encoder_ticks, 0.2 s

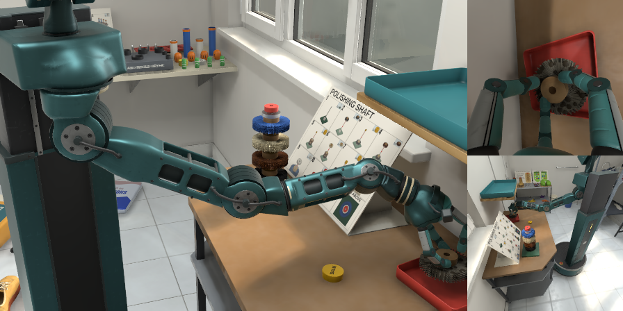R joints -60 58 44 -41 -36 -138, 514 610 96, 46 34 -82, -65 -49 -57, 39, tips 0 -18 147, 28 16 152, -28 16 152. Torso joints 502. Base. Camera 1034 -336 749, -74 54 -40, 59 81 0
1360,2704,2553,1576,1640,476,39,0,-18,147,28,16,152,-28,16,152,502,0,0,2048

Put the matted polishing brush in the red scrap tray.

1360,2704,2555,1577,1639,475,23,0,-19,147,9,6,144,-9,5,144,502,0,0,2048
